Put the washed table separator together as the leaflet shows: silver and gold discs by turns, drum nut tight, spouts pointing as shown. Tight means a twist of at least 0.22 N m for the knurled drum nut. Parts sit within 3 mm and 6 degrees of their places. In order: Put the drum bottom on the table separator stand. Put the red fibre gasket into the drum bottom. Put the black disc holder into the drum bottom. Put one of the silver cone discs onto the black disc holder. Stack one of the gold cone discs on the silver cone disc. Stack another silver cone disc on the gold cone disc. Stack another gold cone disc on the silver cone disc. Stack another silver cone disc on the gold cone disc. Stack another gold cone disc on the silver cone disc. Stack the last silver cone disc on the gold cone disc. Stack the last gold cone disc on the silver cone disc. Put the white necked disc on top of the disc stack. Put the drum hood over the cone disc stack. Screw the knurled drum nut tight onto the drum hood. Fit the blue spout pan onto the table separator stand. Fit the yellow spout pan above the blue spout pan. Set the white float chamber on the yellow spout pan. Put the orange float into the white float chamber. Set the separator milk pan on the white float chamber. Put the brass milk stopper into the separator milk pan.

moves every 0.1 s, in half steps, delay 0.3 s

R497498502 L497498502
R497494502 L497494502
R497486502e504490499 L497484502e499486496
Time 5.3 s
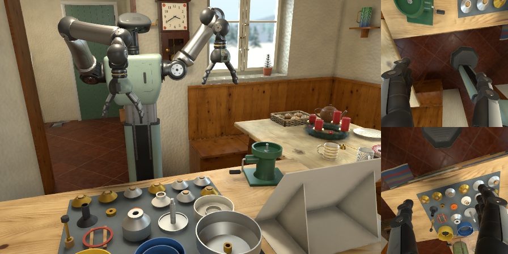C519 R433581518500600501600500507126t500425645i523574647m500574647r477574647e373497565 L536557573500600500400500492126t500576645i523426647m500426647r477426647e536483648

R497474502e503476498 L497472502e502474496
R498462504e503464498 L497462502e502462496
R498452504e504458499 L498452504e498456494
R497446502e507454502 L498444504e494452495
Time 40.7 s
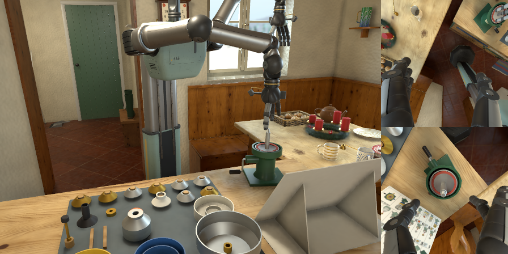C519 R583594525501600501545499589102t500439645i523601631m500559647r477599632e510500526 L614518624500600500423500437126t500576645i523426647m500426647r477426647e570444686

R473484491t500507500i500502498m500493500r500501499
R448484479t500510500m500490500
R421494467t500510500m500489500
R404506458t500508500m500488500
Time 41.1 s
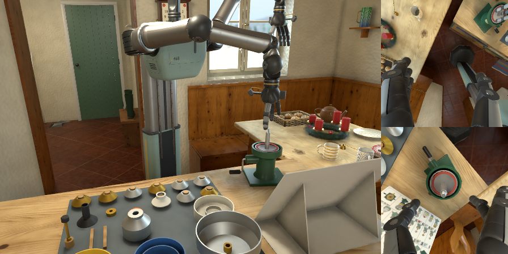C519 R582594525501600501545499589101t500440645i523601631m500558646r477602630e509500525 L614518624500600500423500437126t500576645i523426647m500426647r477426647e570444686

R394514455t500506500m500488500
R396518457t500506500m500488500e419498438
R397520458t500507500m500488500e418498447
R398520460t500508500m500488500e419500454
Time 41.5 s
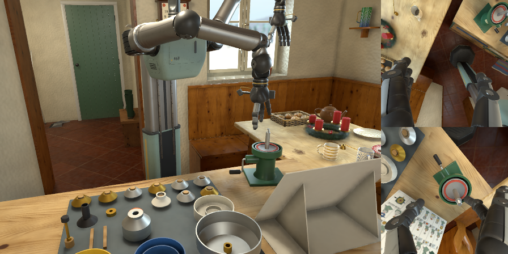C519 R568593518501600501546499589078t500450645i523600631m500546646r477602629e496497511 L614518624499600500423500437126t500576645i523426647m500426647r477426647e570444686

R397522458t500508500m500495500
R396522457t500509500m500495500
R394522455t500510500m500497500
R397520456498500501500t500511500m500497500
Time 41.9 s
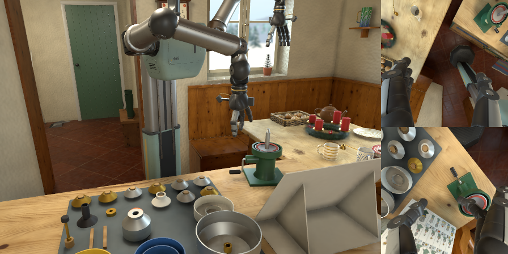C519 R546597509501600501546498589057t500456645i523600632m500532647r477602629e477496498 L614518624499600500423500437126t500576645i523426647m500426647r477426647e570444686

R396522457t500503499i500502498m500494499r500499501
R397522458t500501500m500499500r500501500e412506487
R397522458t500503500e411504493
R400520459t500503500m500499500r500499500
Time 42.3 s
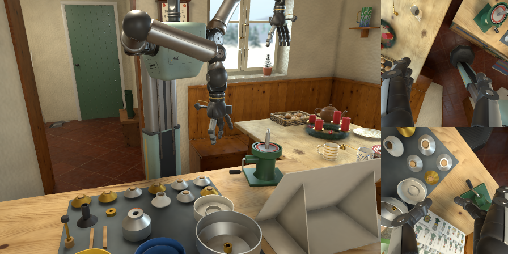C519 R523602499501600501546499589043t500467645i523600632m500527647r477602629e456498490 L614518624500600500423500437126t500576645i523426647m500426647r477426647e570444686

R399520457t500506499i500501499m500493498r500497503
R396520457t500502500i500503497m500501500r500501499
R397522458501500502500i500504496r500504496
R400522459i500504496r500503497
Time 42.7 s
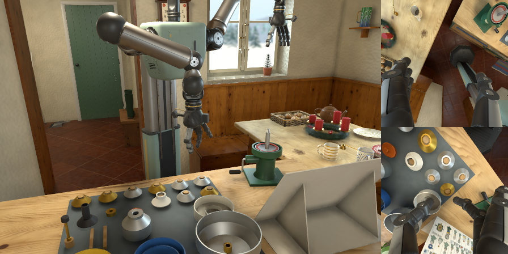C519 R501607490501600500546499589038t500470645i523599632m500525646r477602630e435500488 L614518624500600500423500437126t500576645i523426647m500426647r477426647e571444686

R400522459i500503498r500503497
R398522460r500504497e417534526
R398522460i500504496e422538530
R400522459498500501500r500502498e436522529
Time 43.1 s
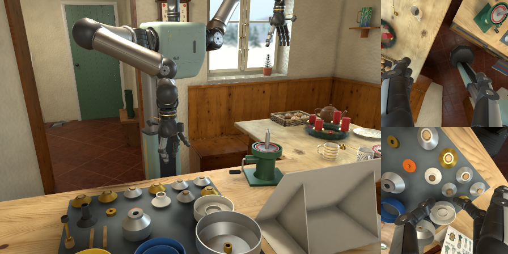C519 R479612480501600501546499589036t500472645i523599633m500525646r477600631e415504491 L614517624500600500423500437126t500576645i523426647m500426647r477426647e571444686

R398522460i500502498
R400522459
R402524462
R401524460
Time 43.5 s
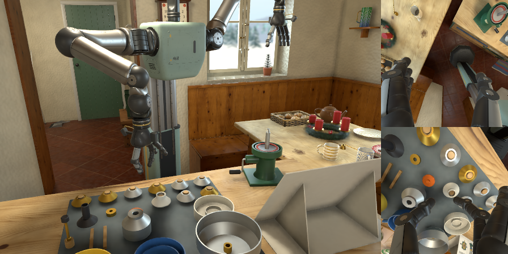C519 R457617471500600501546499589036t500472645i523602630m500526646r477603629e398511498 L614517624500600500423500437126t500576645i523426647m500426647r477426647e571444686

R400526459
R403526459
R409526464
R423524469
